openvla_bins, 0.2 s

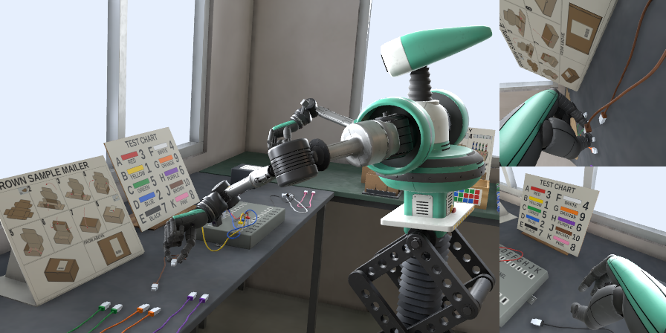R 101 -54 2333, -15 94 -30, -98 -11 14, 10, tips 15 29 124, 15 64 125, 6 44 74, -10 41 66, -22 39 60. L -187 230 1583, -10 81 -57, 99 13 0, 1, tips 14 -36 124, 16 -60 125, 6 -45 63, -10 -42 56, -22 -42 51. Base. Camera 635, 6 -98 -21

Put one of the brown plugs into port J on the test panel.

128 128 128 128 128 128 26 128 128 128 128 128 128 128 128 128 128 128 128 128 128 128 140 102 164 155 136 128 0 128 126 127 128 130 128 128 128 128 128 127 128 128 128 128 128 128 128
